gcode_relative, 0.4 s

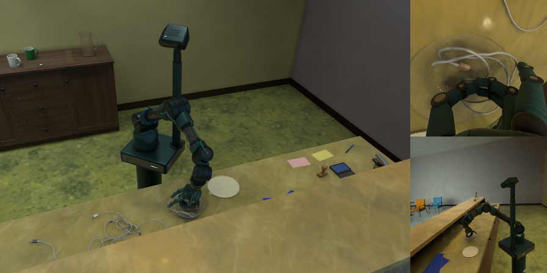R 434 455 35, 7 -30 -95, 21 -93 31, 0, tips 0 -10 129, 35 78 145, 12 1 131, -12 2 131, -35 78 145. Camera 1655 962 1399, -77 -27 -57, -36 93 5

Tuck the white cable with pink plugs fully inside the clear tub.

G91 G1 X-0.3 Y2.1 Z15.7 A0.0 B0.0 C0.0 S0.2
